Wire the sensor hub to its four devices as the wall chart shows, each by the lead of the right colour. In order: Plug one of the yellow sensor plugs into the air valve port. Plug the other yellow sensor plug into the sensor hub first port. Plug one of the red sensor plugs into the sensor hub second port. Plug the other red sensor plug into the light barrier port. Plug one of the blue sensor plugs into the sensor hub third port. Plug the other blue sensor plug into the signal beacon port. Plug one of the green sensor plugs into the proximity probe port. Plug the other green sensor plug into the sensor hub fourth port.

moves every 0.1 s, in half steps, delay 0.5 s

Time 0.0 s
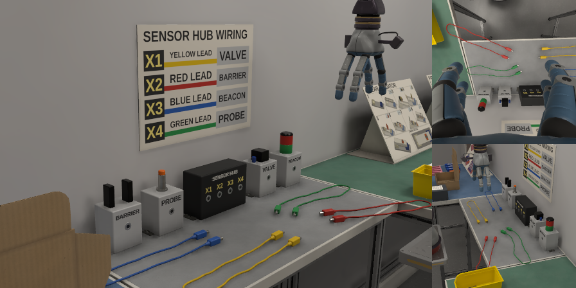C514 R591539561501600501430501428126t518426647i518574647m482574647r482426647e663455505

hold
R498504499500502500500t500504500i500496500m500496500r500504500
R495508495500506500500t500507500i500493500m500493500r500507500
R488516487500512500500t500510500i500490500m500490500r500510500
R482526480500518500500t500510500i500490500m500490500r500510500
R472538473500526500500t500509500i500490500m500490500r500510500
R464550467498534501500t500507500i500489500m500489500r500511500
R458558462498540501500t500505500i500489500m500489500r500511500
R455564459500542500500t500505500i500489500m500489500r500511500
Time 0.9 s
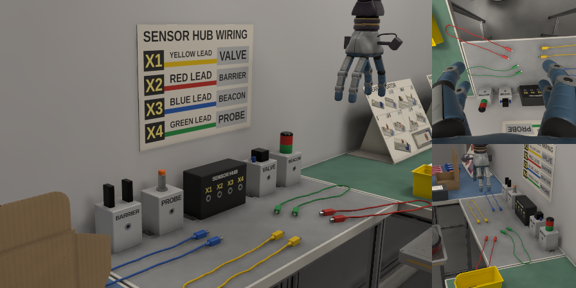C514 R590540560501600501428501431120t518432647i518568647m482568647r482432647e663455505

R453566457500544500500t500506500i500489500m500489500r500511500
R453566459498544501500t500507500i500489500m500489500r500511500
R453566459499544502500t500508500i500489500m500489500r500511500
R453566459499544502500t500509500i500489500m500489500r500511500
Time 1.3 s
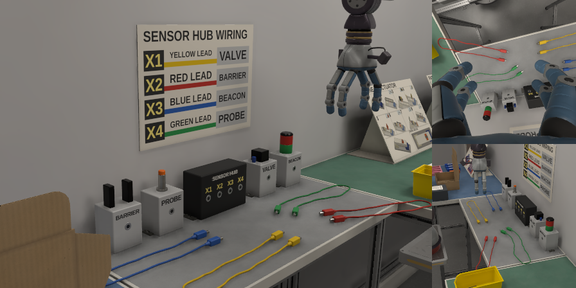C514 R584549554501600500415501447097t518443647i518555647m482555647r482445647e661454508

R453568459498544501500t500509500i500488500m500488500r500512500
R454568461498544501500t500509500i500488500m500488500r500512500
R454566461501544502500t500509500i500494500m500494500r500506500
R454566463501544502500t500510500i500495500m500495500r500505500
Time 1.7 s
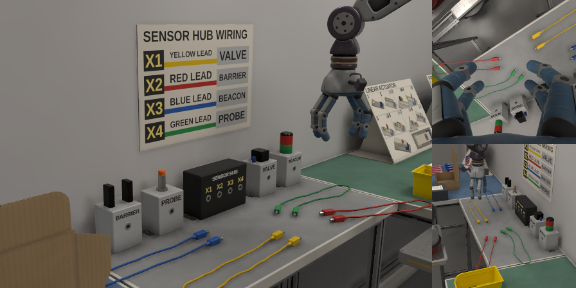C514 R574562545501600500403501476076t518450647i518543647m482543647r482457647e651454514

R452566464500544500500t500510500i500497500m500497500r500503500
R452566464498546501500t500501499i500497499m500497499r500503499
R454566463499544502500t500507498i500488497m500488497r500512497
R457568464499542502500t500503500i500499500m500499500r500501500
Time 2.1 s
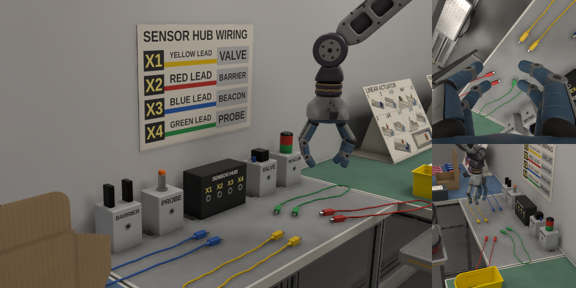C514 R564577536501600499400501508052t518461647i518529647m482529647r482471647e637455518

R460564470501538502500t500504500
R464560475501534502500i500501500m500501500r500499500
R474550480501526502500t500502500i500503500m500503500r500497500
R482542486498518501500
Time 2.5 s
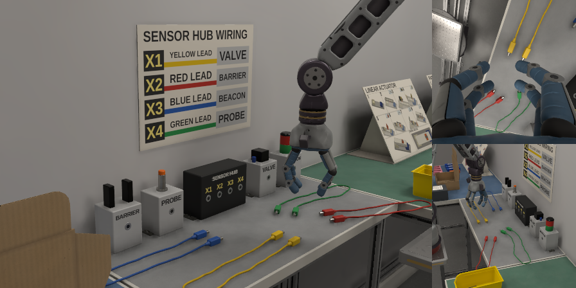C514 R554591528501600499408501539040t518469647i518526647m482526647r482475647e620459519

R492530492498510501500t500501500
R495520497
R499510498
hold
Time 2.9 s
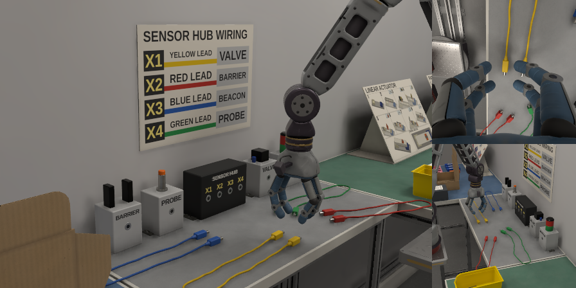C514 R546604522500600500421500562033t518473646i518523646m482523646r482477646e604465518

hold
hold
R498512501
R498524501500502500500
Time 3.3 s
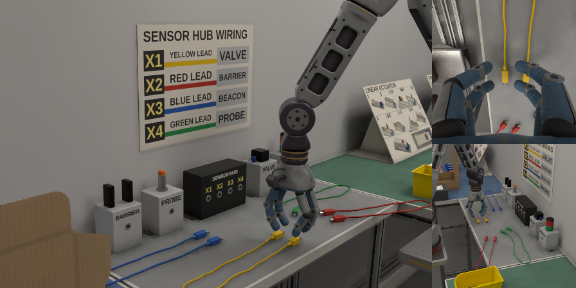C514 R544609521500600499426500567034t518475646i518525646m482525646r482475646e597469518

R498534501
R498536501500502500500
R498532501
R500520500
R500512500
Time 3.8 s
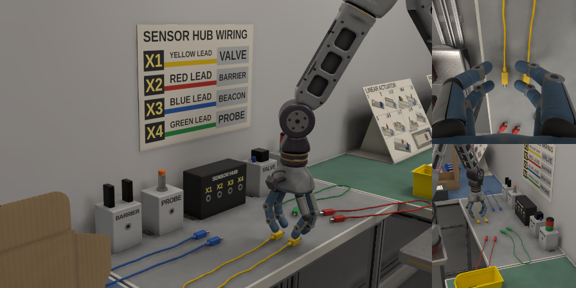C514 R544611521499600499426500567034t518475646i518525646m482525646r482475646e596469518

R500510500
R500506500
hold
hold
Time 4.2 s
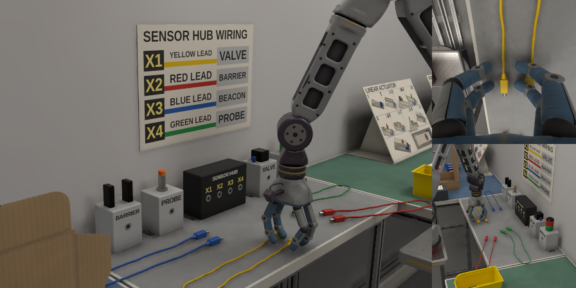C514 R544618521500600499426501568034t518475646i518525646m482525646r482475646e590473518

R501500502t500503500i500497500m500498500r500503500
R501498502t500504500i500496500m500496500r500504500
Rt500504500i500496500
Rt500504500i500496500m500496500r500504500
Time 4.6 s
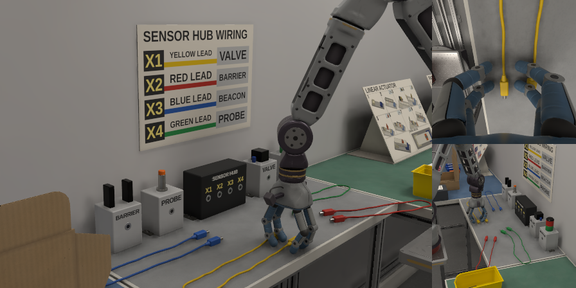C514 R544619521500600499426500568034t518475646i518525646m482525646r482475646e589474518

Rt500504500i500496500m500496500r500504500
Rt500504500i500496500r500504500
Rt500504500i500496500m500496500r500504500
Rt500504500i500496500m500496500r500504500
Rt500504500i500496500r500504500
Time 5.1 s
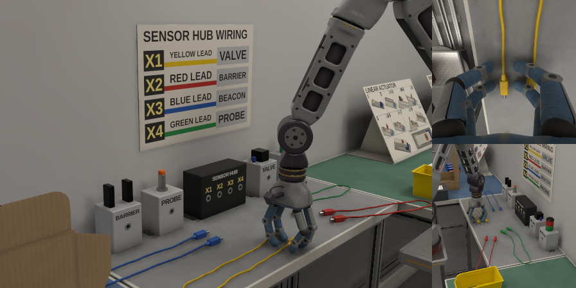C514 R544619521500600499426500568028t518478646i518522646m482522646r482478646e589474518

Rt500504500i500496500m500496500r500504500
Rt500504500i500496500m500496500r500504500
Rt500504500i500496500r500504500
Rt500504500i500496500m500501500r500499500
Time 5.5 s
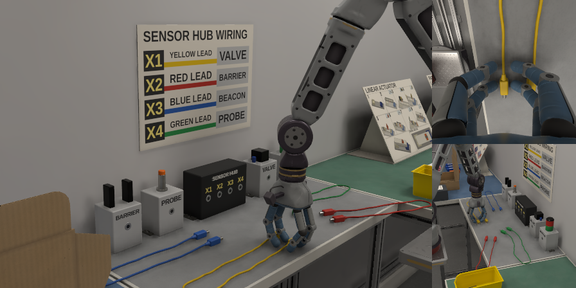C514 R544619521500600499426500568019t518483646i518518646m482518646r482482646e589474518

Rt500504500i500496500r500499500
Rt500504500i500496500
Rt500504500i500496500
Rt500505500i500495500
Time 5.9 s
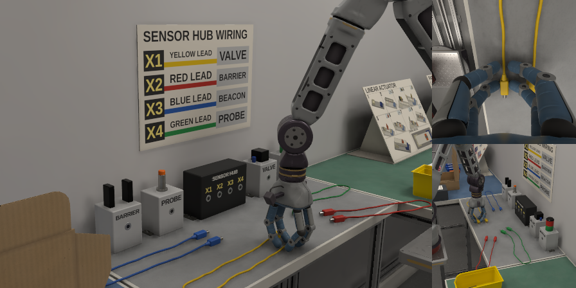C514 R544619521500600499426500568009t518488646i518513646m482515646r482486646e589474518

R500492500t500505500i500494500
R500482500t500506499i500493499
R501464504500498500500t500506499i500492499
R503450512500492500500t500508496i500489495m500493498r500507497
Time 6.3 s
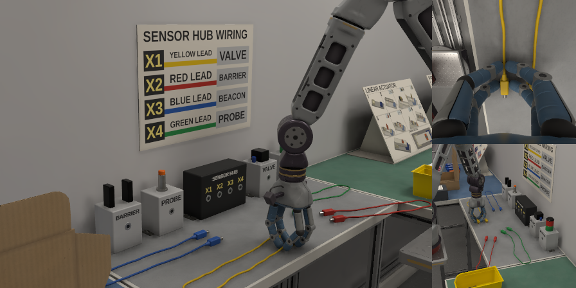C514 R544619521500600499426500568001t518492647i518510647m482516646r482485647e589474518

R504436528501482502500t500518491i500476487m500480492r500521491
R506434544500472500500t500526484i500464476m500468483r500532482
R511442568500458500500t500528483i500462474m500466481r500534481
R514456585498448501500
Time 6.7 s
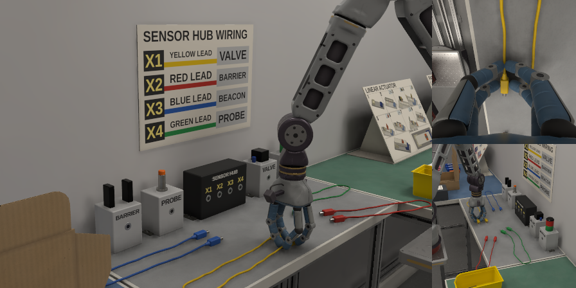C514 R544617521499600499426500568000t518494648i518509648m482516646r482485647e591473518

R519474603498438501500
R519488613500432500500
R519496617500428500500
R519500619500428500500
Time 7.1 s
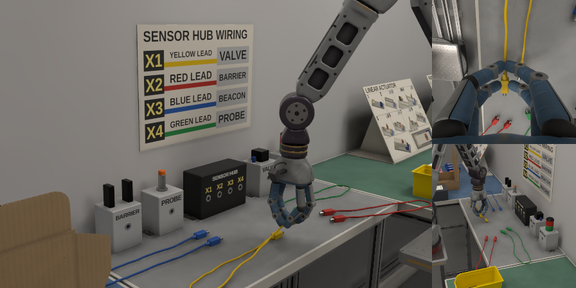C514 R545605526499600499419500558000t519496647i518507648m482514646r482488645e601467520

R520502621500428500500
R522504621500428500500r500532481
R520508617500430500500
R517514612499436498500
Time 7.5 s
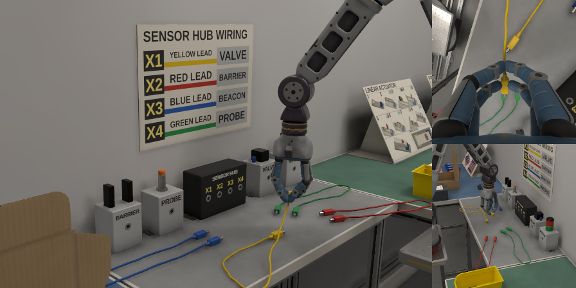C514 R548599547499600497402500519000t519498647i518506647m482513646r482489645e607465529

R512522594501446498500
R511528576502456499500
R508528550500470500500
R504526530500482500500
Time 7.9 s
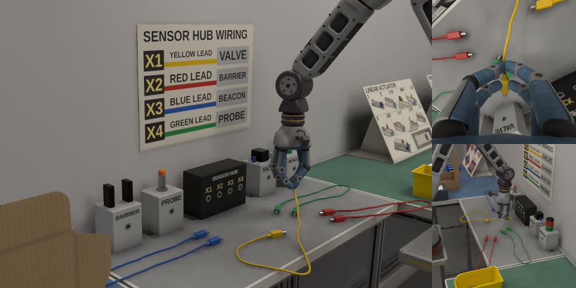C514 R552599572501600496405500468000t519498647i518507648m482513646r482489645e606468541

R502518514502492499500
R501512504
hold
hold
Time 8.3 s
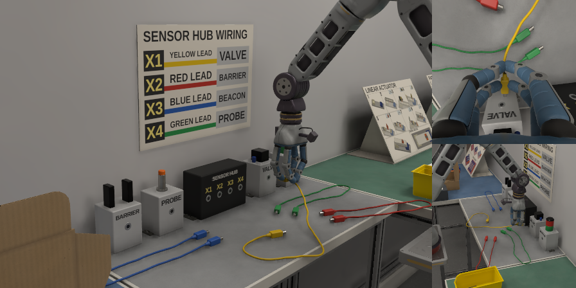C514 R555603592503600496425500434000t519498647i518507648m482513646r482489645e604473553

hold
hold
hold
hold
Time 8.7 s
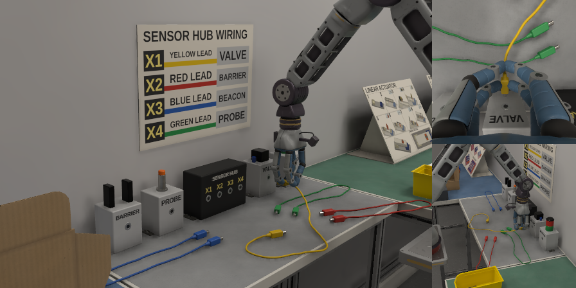C514 R555607596504600496431500428000t519498647i518507648m482513646r482489645e602476557

hold
hold
hold
hold
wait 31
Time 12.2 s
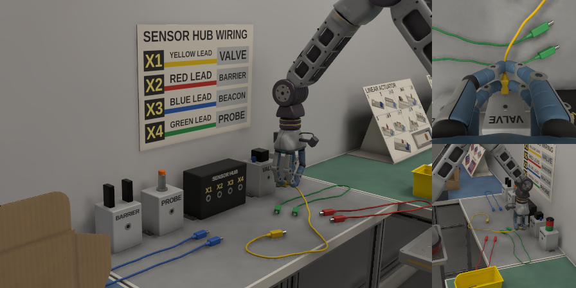C514 R555607596504600496431500428000t519498647i518507648m482513646r482489645e602476556

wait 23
R495498505504498505500
R489496511507496509500
R487494514508496506500
R487496514505498505500
R487498512
R489500511
R490502509
R492500508
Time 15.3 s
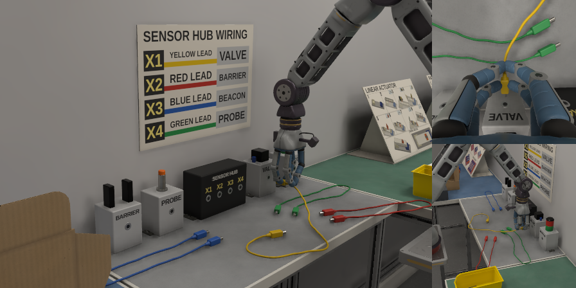C514 R554607597501600499432500427000t519498647i518507648m482513646r482489645e602476556

R493500506
hold
R497500503
hold
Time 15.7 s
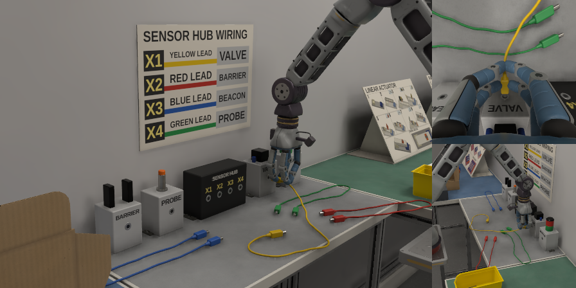C514 R551606600499600501432500426000t519498647i518507648m482513646r482489645e602476557

hold
R493500506
R488500510
R487500512
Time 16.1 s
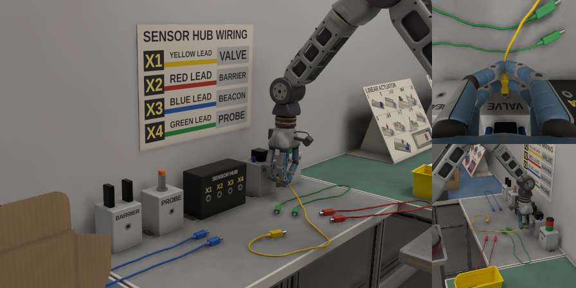C514 R550606601499600501432500427000t519498647i518507648m482513646r482489645e601477557

R487498514
R487498512
R491500507
hold
hold
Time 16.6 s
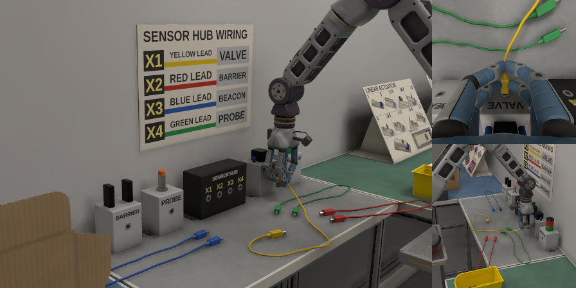C514 R550607601500600500432500427000t519498647i518507648m482513646r482489645e601477558

R499500502
R503500497
R503500497
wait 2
R500500500t500521487i500467478m500470484r500529484
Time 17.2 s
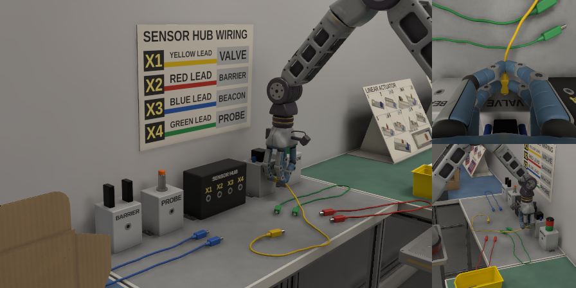C514 R549606602500600500432500427000t519498647i518507648m482513646r482489645e600478558

Rt500507494i500483489m500483492r500516492
Rt500491499i500503497m500498499r500500499
R500500500t500485500i500511499m500504501r500494501
Ri500513500m500505500r500493501
Rm500504500r500494501
Ri500504501r500497501
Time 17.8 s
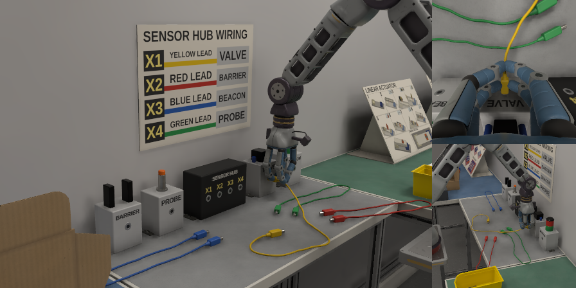C514 R549606602499600501432500427000t519498647i518507648m482513646r482489646e601477558

Rm500500501r500499500
Rt500497500i500502500m500502500r500498500
R500496500t500494500i500505500m500505500r500495500
R500490500t500493500i500506500m500507500r500494500
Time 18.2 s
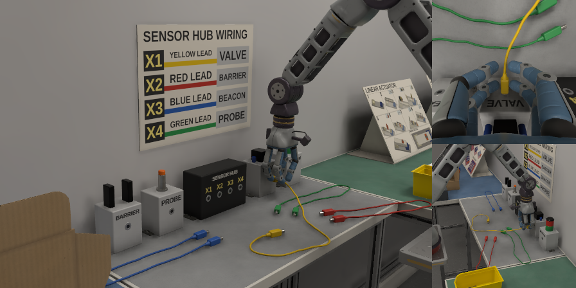C514 R549606602499600501432500426016t519483646i518516646m482517646r482483646e601477558

R499482496500504500500i500505500
R497476490500508500500m500503500
R493472475500518500500
R491470459500528500500
R486474442499542498500
